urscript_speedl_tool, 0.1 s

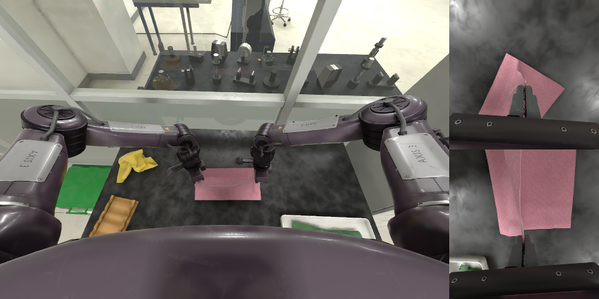R 152 724 289, 6 99 -10, 2 10 100, 2. L -119 725 291, 6 99 -8, -39 10 92, 2. Base. Head 0 58. Camera 1621, 0 85 53, 100 0 0

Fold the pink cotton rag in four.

speedl(in_tool([0.006, 0.112, 0.067, 0.09, -0.02, 0.03]), a=5) # right
rq_move(255) # right
speedl(in_tool([-0.042, 0.112, 0.059, 0.04, -0.05, -0.52]), a=5) # left
rq_move(252) # left
set_base([0.000, 0.000, 0.00])
set_head([0.00, 0.00])
